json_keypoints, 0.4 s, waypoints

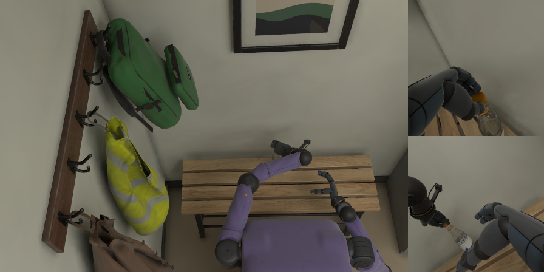R 586 -164 212, 43 88 -18, 90 -44 0, 83, tips 17 -11 104, 26 92 107, 7 92 107. L 763 -8 239, 44 1 -90, -36 -91 -19, 22, tips 15 -25 105, 26 -63 106, 7 -63 106. Camera -302 217 2216, 50 7 -86, 1 -100 -7
{"right": {"points": [534.2, -269.7, 233.7, 539.9, -141.0, 212.6, 632.0, -186.1, 212.1], "thumb": [16.7, -10.9, 104.2], "index": [26.3, 91.8, 106.6], "middle": [7.2, 91.8, 106.6]}, "left": {"points": [710.3, -8.6, 347.2, 755.4, -26.7, 235.4, 770.7, 11.6, 243.3], "thumb": [15.4, -25.4, 105.0], "index": [26.3, -63.0, 106.1], "middle": [7.2, -63.0, 106.1]}}

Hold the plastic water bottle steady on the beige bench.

{"right": {"points": [542.8, -262.4, 230.0, 549.6, -133.8, 209.0, 641.4, -179.7, 208.3], "thumb": [16.7, -10.8, 104.2]}, "left": {"points": [712.1, -7.0, 336.4, 758.8, -20.5, 225.9, 768.6, 4.0, 230.3], "thumb": [15.6, -46.4, 97.0], "index": [26.3, -47.6, 101.1], "middle": [7.2, -55.7, 104.1]}}
